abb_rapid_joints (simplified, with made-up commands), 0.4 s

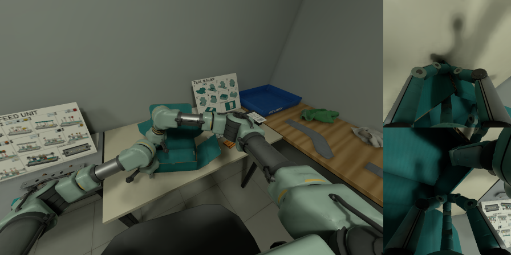R joints 78 13 -84 83 93 -81 12, 588 61 906, 26 33 -91, 10 93 37, 0, tips 0 -7 147, 6 4 148, -7 4 147. L joints 59 24 -74 111 86 -125 7, 501 83 842, 36 4 -93, 35 92 18, 6, tips 0 12 144, 12 3 141, -6 -6 144. Torso joints 368. Base. Camera 109 -21 1411, 74 -19 -65, -25 -97 0
T_ROB_R: MoveAbsJ [78.1,12.6,-83.8,82.9,93.0,-80.7,12.2], v10, fine, tool0;
T_ROB_R: g_MoveTo 0.0;
T_ROB_R: Set_thumb [0.0,-7.1,147.3];
T_ROB_R: Set_index [6.1,3.9,147.5];
T_ROB_R: Set_middle [-6.8,3.8,147.4];
T_ROB_L: MoveAbsJ [58.8,24.0,-73.7,111.3,86.1,-124.6,7.1], v10, fine, tool0;
T_ROB_L: g_MoveTo 6.3;
T_ROB_L: Set_thumb [0.0,12.4,143.6];
T_ROB_L: Set_index [11.8,2.6,141.4];
T_ROB_L: Set_middle [-6.3,-6.4,144.4];
Set_torso [367.5];
Set_base [0.0,0.0,0.0];

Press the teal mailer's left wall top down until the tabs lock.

T_ROB_R: MoveAbsJ [76.9,12.4,-84.0,82.1,91.7,-79.7,11.3], v20, fine, tool0;
T_ROB_R: Set_thumb [0.0,-2.5,144.9];
T_ROB_R: Set_index [0.0,0.2,144.1];
T_ROB_R: Set_middle [-1.0,0.4,144.1];
T_ROB_L: MoveAbsJ [58.8,23.8,-73.8,111.1,85.9,-124.8,7.3], v10, fine, tool0;
T_ROB_L: g_MoveTo 9.0;
T_ROB_L: Set_thumb [2.0,-14.1,124.3];
T_ROB_L: Set_index [-0.2,9.6,133.4];
T_ROB_L: Set_middle [-4.1,12.6,138.2];
